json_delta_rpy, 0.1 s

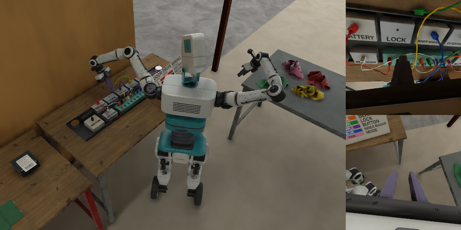R 369 -354 337, 41 29 -87, 57 -82 -1, 31. L 265 579 127, -12 -47 -88, 96 -28 2, 0. Base. Camera -1241 -21 1496, 69 6 -72, 13 -99 5

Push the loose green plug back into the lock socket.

{"left": {"position": {"x": 8.4, "y": 12.6, "z": 8.5}, "rotation": {"roll": 1.7, "pitch": -2.0, "yaw": 7.7}}}
